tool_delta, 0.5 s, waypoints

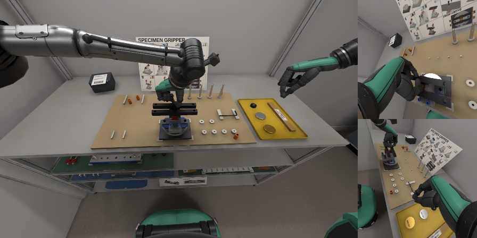R 376 253 349, -23 94 -25, -73 0 68, 0, tips 10 45 124, 21 48 123, 6 44 69, -10 41 61, -22 40 55. L -18 306 350, 2 100 -4, 61 -5 -79, 0, tips 18 -36 106, 19 -55 108, 7 -44 71, -10 -41 63, -22 -40 57. Base. Head -3 40. Camera 457, 1 74 67, 100 -1 0

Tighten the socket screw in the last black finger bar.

R500500500500500500501t502502500i500500499m500500500r500500500l500500500 L503498501500493618500t501491496i501509495m500500498r500500499l501500499 B500500500
